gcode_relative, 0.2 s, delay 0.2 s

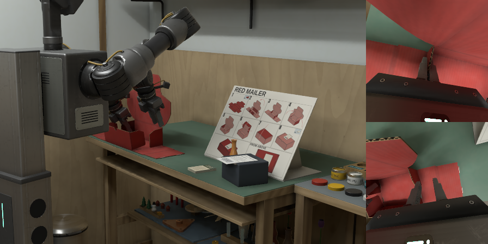R 493 -68 120, 46 1 -89, -22 -97 -13, 30. L 593 197 34, 49 -12 -86, -23 -97 0, 2. Base. Camera -1099 -1497 530, 76 62 -19, 63 -77 0

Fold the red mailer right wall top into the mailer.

T1 G91 G1 X-10.5 Y-45.0 Z-10.5 A7.4 B-1.9 C-0.3 S30.2
T2 G91 G1 X0.2 Y1.1 Z0.1 A-2.0 B0.7 C-0.5 S0.4
